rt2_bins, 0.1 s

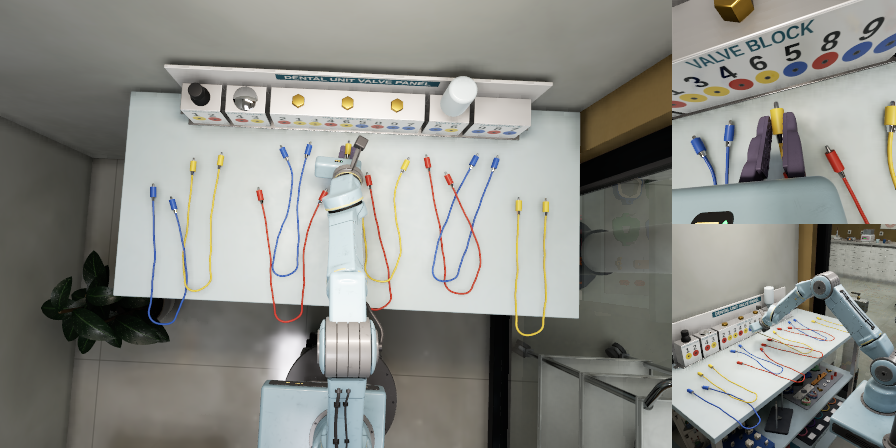R 773 17 77, 76 -4 -64, -6 -100 0, 13. Base. Camera 494 35 1264, 9 1 -100, 5 -100 0

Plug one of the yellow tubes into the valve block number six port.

0 132 129 124 129 128 132 254 128 128 128
